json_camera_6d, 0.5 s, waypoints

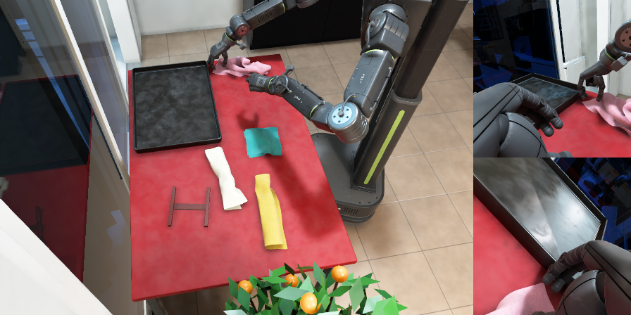R -78 -404 1696, -1 60 80, -95 24 -18, 30, tips 13 18 105, 20 61 105, 6 61 105, -8 34 55, -18 33 50. L 81 -285 1472, -1 -2 100, 94 34 1, 25, tips 13 -21 104, 20 -58 105, 5 -58 105, -9 -34 56, -18 -33 50. Base. Camera 1161, 1 -59 -81
{"right": {"position": [-0.078, -0.404, 1.696], "rotation": [0.299, 0.766, -0.570, -0.954, 0.235, -0.184], "gripper": 0.030, "thumb": [0.013, 0.018, 0.105], "index": [0.020, 0.061, 0.105], "middle": [0.006, 0.061, 0.105], "ring": [-0.008, 0.034, 0.055], "little": [-0.018, 0.033, 0.050]}, "left": {"position": [0.081, -0.285, 1.472], "rotation": [0.343, -0.939, -0.012, 0.939, 0.343, 0.012], "gripper": 0.025, "thumb": [0.013, -0.021, 0.104], "index": [0.020, -0.058, 0.105], "middle": [0.005, -0.058, 0.105], "ring": [-0.009, -0.034, 0.056], "little": [-0.018, -0.033, 0.050]}, "base": [0.000, 0.000, 0.000]}

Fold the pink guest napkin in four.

{"right": {"position": [-0.079, -0.392, 1.713], "rotation": [0.307, 0.769, -0.561, -0.952, 0.245, -0.186], "gripper": 0.030, "thumb": [0.013, 0.018, 0.105], "index": [0.020, 0.061, 0.105], "middle": [0.006, 0.061, 0.105], "ring": [-0.008, 0.034, 0.055], "little": [-0.018, 0.033, 0.049]}, "left": {"position": [0.081, -0.285, 1.472], "rotation": [0.344, -0.939, -0.013, 0.939, 0.343, 0.012], "gripper": 0.025, "thumb": [0.013, -0.021, 0.105], "index": [0.020, -0.058, 0.105], "middle": [0.005, -0.058, 0.105], "ring": [-0.009, -0.034, 0.056], "little": [-0.018, -0.033, 0.049]}, "base": [0.000, 0.000, 0.000]}
